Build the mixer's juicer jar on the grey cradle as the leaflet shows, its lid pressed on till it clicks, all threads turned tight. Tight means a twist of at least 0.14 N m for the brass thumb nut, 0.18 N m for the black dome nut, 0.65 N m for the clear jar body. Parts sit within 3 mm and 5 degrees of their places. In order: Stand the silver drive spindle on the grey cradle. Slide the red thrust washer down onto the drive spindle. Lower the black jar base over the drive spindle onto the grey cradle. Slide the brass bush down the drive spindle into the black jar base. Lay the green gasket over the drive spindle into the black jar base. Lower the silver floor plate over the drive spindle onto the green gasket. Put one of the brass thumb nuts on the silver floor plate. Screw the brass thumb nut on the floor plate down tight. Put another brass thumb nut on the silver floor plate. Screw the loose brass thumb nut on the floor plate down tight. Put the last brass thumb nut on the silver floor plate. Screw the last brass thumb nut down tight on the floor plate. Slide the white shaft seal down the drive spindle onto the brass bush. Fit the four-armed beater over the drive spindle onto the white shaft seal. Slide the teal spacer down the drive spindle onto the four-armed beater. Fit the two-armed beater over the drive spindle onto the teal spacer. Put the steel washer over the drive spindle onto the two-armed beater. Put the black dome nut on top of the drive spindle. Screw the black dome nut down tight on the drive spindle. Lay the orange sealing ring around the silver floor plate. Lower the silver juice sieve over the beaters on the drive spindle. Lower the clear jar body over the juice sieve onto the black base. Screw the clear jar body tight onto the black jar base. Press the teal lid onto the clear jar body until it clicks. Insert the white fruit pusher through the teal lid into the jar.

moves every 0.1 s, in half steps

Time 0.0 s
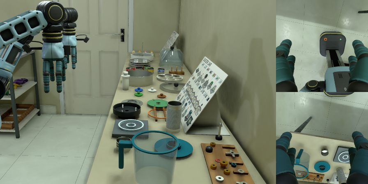C517 R432559465500600500485500599112t519434631i519566631m481566631r481434631e377538423 L421565569500600500515500401112t519566631i519434631m481434631r481566631e354535597

R498498500 L498500500
R498496500 L498496500
R498488500e502490502 L498488500e502490500
R498476500e502476500 L498476500e502476500
R496462500e502462500 L498462500e502462500
R496450500e502452502 L496450500e502452498
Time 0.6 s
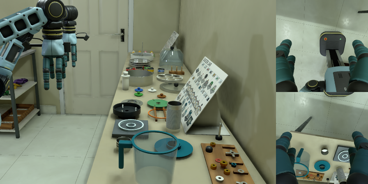C517 R432557465500600500485500599112t519434631i519566631m481566631r481434631e377535423 L421563569500600500515500401112t519566631i519434631m481434631r481566631e354532597

R496438500e502446506 L496438500e502448496
R498432500e502442508 L498432500e504446494
R498436500e502442506 L498436500e504444496
R498442500e502444504 L498440500e502444498
R498444500e502444502 L498444500e502444500
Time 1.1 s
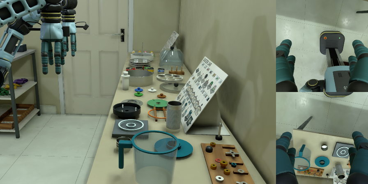C517 R432544465500600500485500599112t519434631i519566631m481566631r481434631e377524424 L421550569500600500515500401112t519566631i519434631m481434631r481566631e355521597

R498442500e502444502 L498444500e502444500
R498442500e502444502 L498442500e502444500
R498444502e502444500 L496444500e502444500
R498444502e502444500 L496444500e502444500
R496442500e502444500 L496444500e502444500
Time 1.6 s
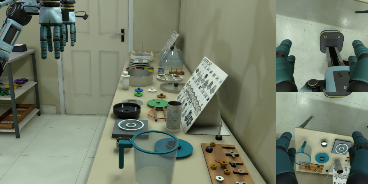C517 R432532465500600500485500599112t519434631i519566631m481566631r481434631e377512424 L421538569500600500515500401112t519566631i519434631m481434631r481566631e355510597

R496442500e502444502 L498442500e502444498
R496442500e502444502 L498442500e502444498
R498444500e502444502 L498444500e502444500
R498444500e502444500 L498444500e502444500
R498444500e502444500 L498444502e502444500
